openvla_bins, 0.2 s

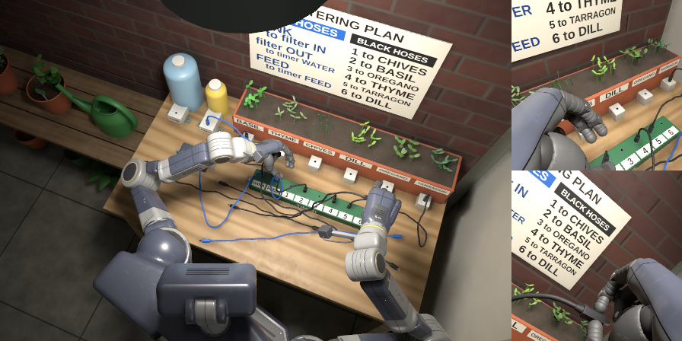R 294 70 1168, 21 -8 97, 31 -94 -14, 2, tips 18 34 106, 19 57 107, 6 45 63, -10 42 56, -22 42 51. L 84 -3 1365, 47 66 59, -60 73 -33, 28, tips 15 -25 124, 24 -68 125, 6 -69 125, -10 -40 66, -22 -39 60. Base. Camera 2372, -2 -42 -91

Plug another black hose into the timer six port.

126 116 102 138 132 126 0 128 128 128 128 128 128 128 128 128 128 128 128 128 128 128 123 121 119 128 128 128 75 128 128 128 128 128 128 128 128 128 128 128 128 128 128 128 128 128 128
